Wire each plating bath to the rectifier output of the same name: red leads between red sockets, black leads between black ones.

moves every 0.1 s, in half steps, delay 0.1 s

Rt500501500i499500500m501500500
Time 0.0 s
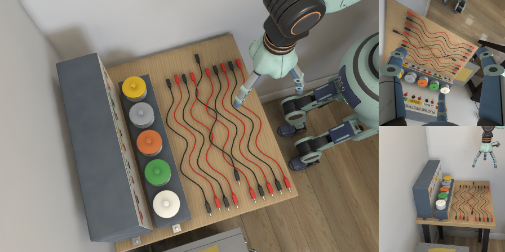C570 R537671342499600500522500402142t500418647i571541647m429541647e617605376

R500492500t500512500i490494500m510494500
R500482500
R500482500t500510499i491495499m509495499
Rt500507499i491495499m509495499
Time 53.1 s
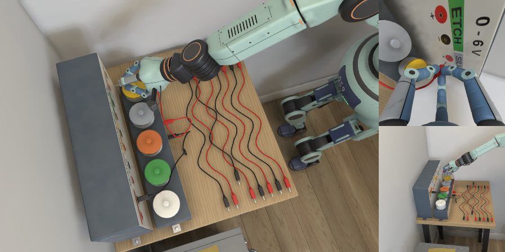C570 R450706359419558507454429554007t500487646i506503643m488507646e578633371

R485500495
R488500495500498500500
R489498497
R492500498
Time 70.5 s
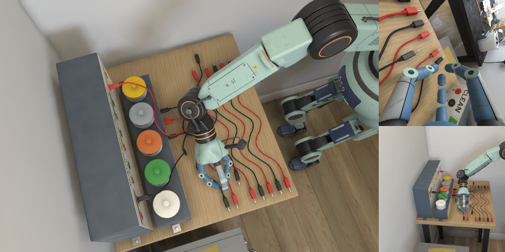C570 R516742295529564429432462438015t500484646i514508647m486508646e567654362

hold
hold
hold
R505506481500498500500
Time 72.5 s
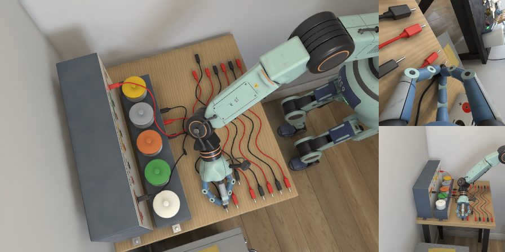C570 R518751285524564427428462442004t500488645i504502641m489508645e567658356

R499464505t500507496i498499499m510489493
R497456511t500506497i501501501m507490495
R496452514
R495454512
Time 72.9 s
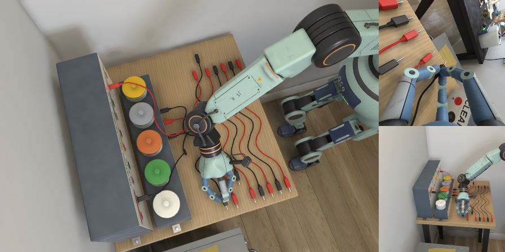C570 R518744286524565427428462442004t500487645i503502642m489508646e568654357

R498470508
hold
hold
hold
R496484521499512505500
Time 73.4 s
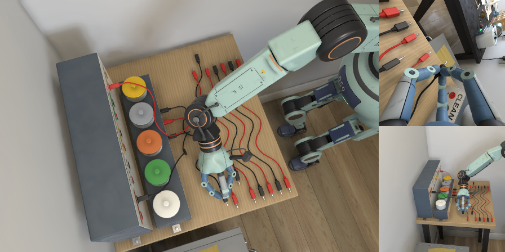C570 R517738288524565427428462442005t500487645i504503642m489508646e570650359

R495468544497528511500
R496454565496540516500
R495448575498546520500m507489494
R494444577500548521500i501500500
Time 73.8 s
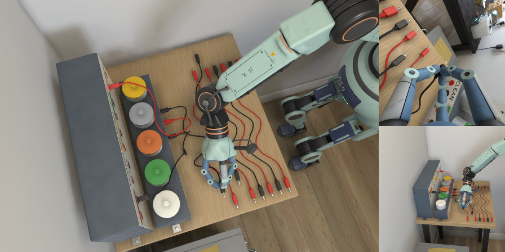C570 R516733296505564423422455457005t500487645i504503642m489508646e576637365

R494444577502550520500t500508496i499499499m509488493
R494446577502550520500t500509495i495497496m510488492
R491446577504550519500t500510495i494496496m512487492
R484448576506550518500i496497497m511487491
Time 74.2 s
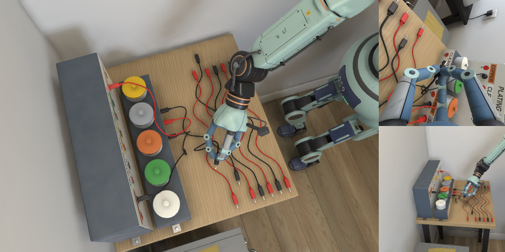C570 R513720313467562428419442487004t500487645i503502641m489507645e592619373

R475452577508550518500i497498498
R463456579508550518500m511487491
R449460580509550516500
R434468577511548515500
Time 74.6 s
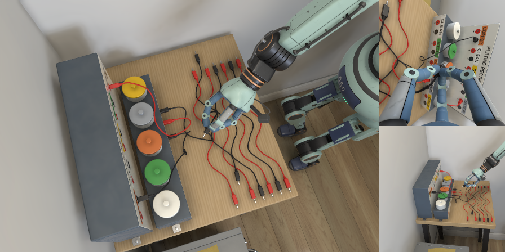C570 R507710331436558449428432513003t500487645i502501640m489507645e605610376

R425476573510544513500
R412484572510540510500
R402488570510538510500
R396492567510538510500
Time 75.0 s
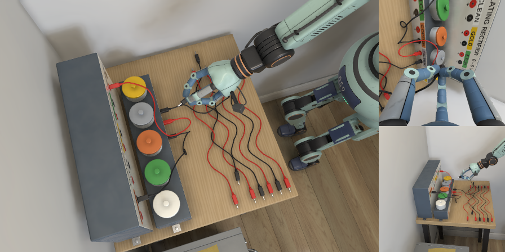C570 R492704348419554477441425529003t500487645i502501640m489507645e604611376

R393496566512536509500t499511494i498499499m511487491
R394498564511534507500
R395498563510532506500
R409504546507526505500
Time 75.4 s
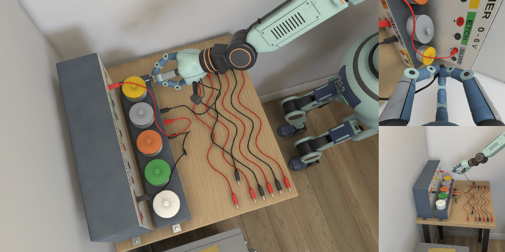C570 R470703363414551503454419537003t500487645i502501640m489507645e592619375

R425510522505518504500
R439516503505508504500
R448520491
R465516492
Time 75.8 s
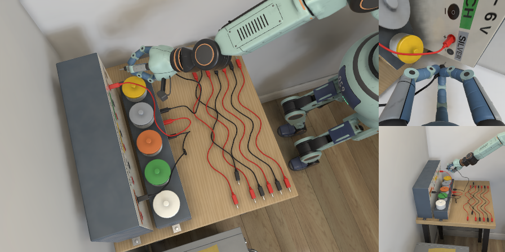C570 R453705369414549516460417539003t500487645i502501640m489507645e580630373

R486506496i500500501m510487492
Rt499508496i504502503m507489494
hold
Ri502502501
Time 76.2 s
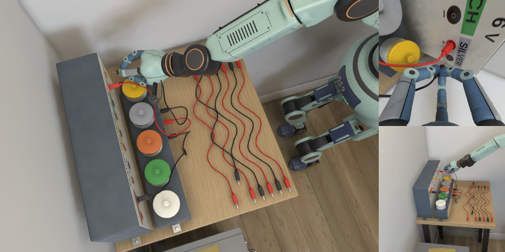C570 R449707368414548517461417539004t500487645i503502641m489507645e577634372

Rt500505498i502501501m505494497
Ri501500500
hold
hold
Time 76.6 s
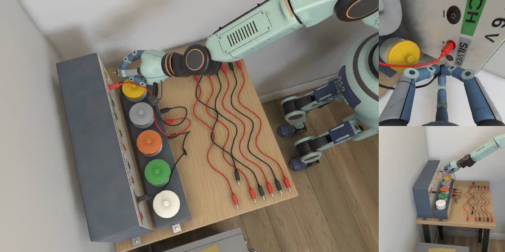C570 R449707368414548517461417539006t500487646i506503643m488507646e577634372

R493500500501498497500
R486498496500494493500
R484496496501494495500
R485496495501496497500
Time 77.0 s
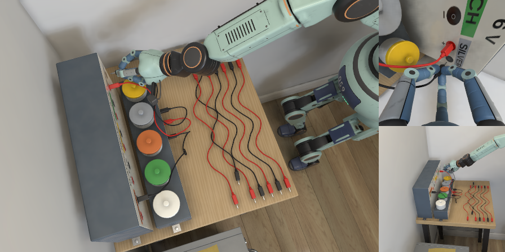C570 R448707368415550515458417538007t500487646i506503643m488507646e576635372

R486500496
R486500496t500504498i499500500m507496497
hold
R496498498t500505498m507495496
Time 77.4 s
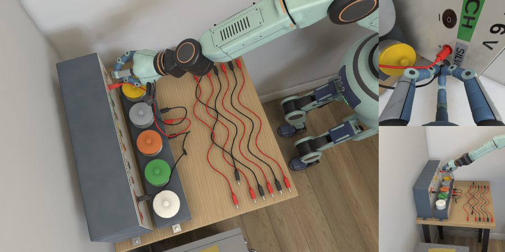C570 R445707367415551514456418537007t500487646i506503643m488507646e575637372

Rt500506497i497498498m508494495
Rt500508496i496497497m510493494
Rt500509496i495497497m511492494
Rt500510496i494497497m513491493
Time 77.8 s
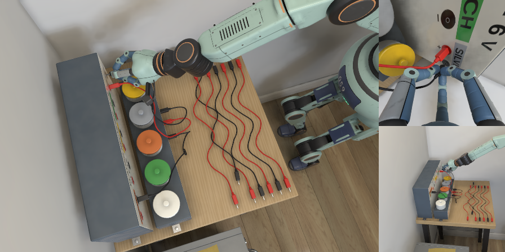C570 R444706367415551514456418537004t500487645i504502642m490508645e574637372

Rt500511495i493496496m514490492
Rm514490491
R497502499t500513494i492495495m516489490
R492502498499502503500t500518490i486492489m522485484
